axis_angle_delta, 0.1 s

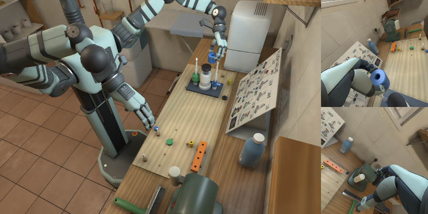R 538 -188 418, 0 0 -100, 100 0 0, 81, tips 13 -10 103, 18 89 104, 3 90 105, -11 90 102. L 507 392 261, -19 -34 -92, -87 50 -1, 35, tips 12 -13 104, 20 -61 106, 5 -61 105, -9 -36 47. Base. Camera 852 -433 883, -45 49 -75, 80 59 -9

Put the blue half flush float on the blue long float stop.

right position: 0.0 0.1 0.0; rotation: -0.27 0.96 -0.05 0.1
left position: 2.1 2.3 -0.5; rotation: 0.27 -0.70 -0.66 0.9; gripper: 2.1; thumb: 0.2 -2.2 -0.5; index: -0.1 1.2 -0.3; middle: 0.0 1.2 -0.4; ring: 0.0 0.0 0.1
base: 0.0 0.0 0.0
